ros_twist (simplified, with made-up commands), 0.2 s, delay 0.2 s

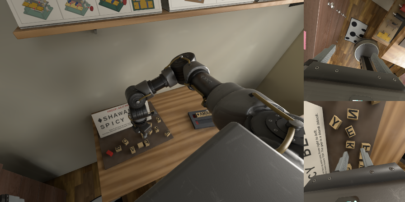R 449 -211 75, 0 -3 -100, -98 -18 1, 38. L 399 345 203, 0 0 -100, 0 -100 0, 110. Base. Head -35 47. Camera 116 -45 744, 56 -39 -73, -57 -82 0

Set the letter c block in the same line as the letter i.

right_twist: {linear: {x: 0.055, y: 0.147, z: -0.026}, angular: {x: 0.07, y: 0.01, z: 0.18}}
right_gripper: {position: 0.038}
left_twist: {linear: {x: 0.000, y: 0.000, z: 0.000}, angular: {x: 0.00, y: 0.00, z: 0.00}}
left_gripper: {position: 0.110}
cmd_vel: {linear: {x: 0.000, y: 0.000}, angular: {z: 0.00}}
head: {pan: 0.00, tilt: 0.00}
